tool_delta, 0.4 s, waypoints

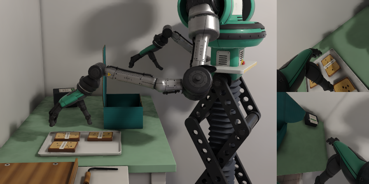R 37 286 1763, 0 100 1, -92 -1 39, 96, tips 15 -36 106, 21 130 107, 4 130 109, -13 131 105, -31 125 83. L -237 387 1218, 1 99 11, 100 0 -4, 96, tips 15 17 121, 21 -110 121, 4 -111 123, -13 -112 119, -28 -109 99. Base. Camera 460, 0 22 98, 100 0 0

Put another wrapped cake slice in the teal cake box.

R500500500500500500500t500500501i500500501m500499500r500499500l500500500 L515478533504502485500t500500500r500501500l500500501 B500500500
